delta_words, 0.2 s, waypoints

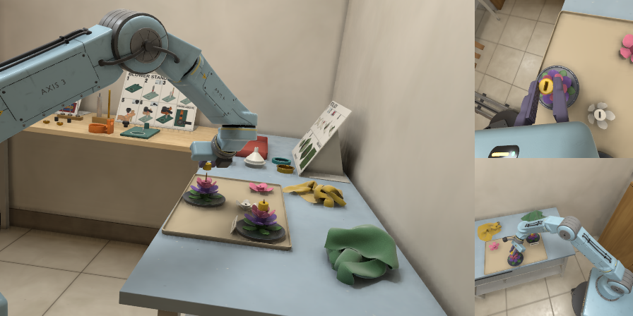R -38 275 1039, -30 67 68, 91 0 41, 22. Base. Camera 389, 3 24 97, 99 -12 0

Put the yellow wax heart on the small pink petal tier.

R right 2 down 12 cw 1 close 6 B500500500
